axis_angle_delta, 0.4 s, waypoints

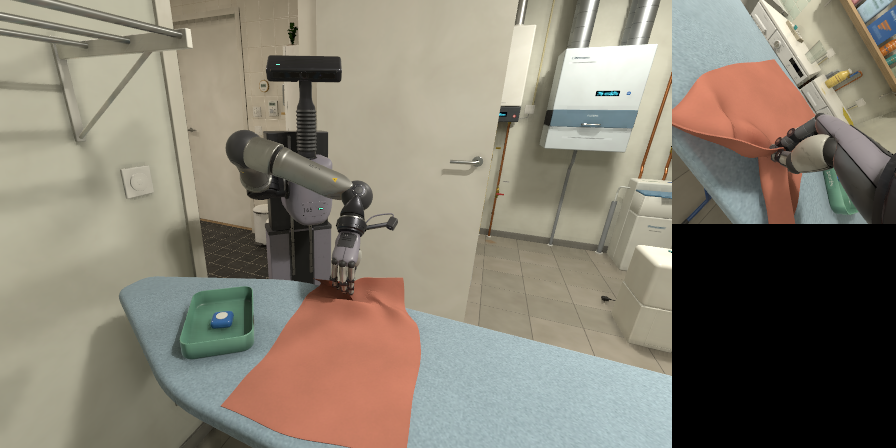R 579 -58 927, 4 -3 -100, 80 -59 5, 0, tips 12 37 103, 19 43 106, 6 41 106, -11 38 102. Camera 1124 -288 1279, -88 33 -33, 34 94 1

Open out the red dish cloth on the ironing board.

position: 2.9 -2.2 0.0; rotation: 0.30 -0.03 0.95 0.3; thumb: 0.5 2.8 -1.7; index: -0.4 -2.1 -1.1; middle: -0.1 -1.0 -0.6; ring: 0.0 0.0 0.0
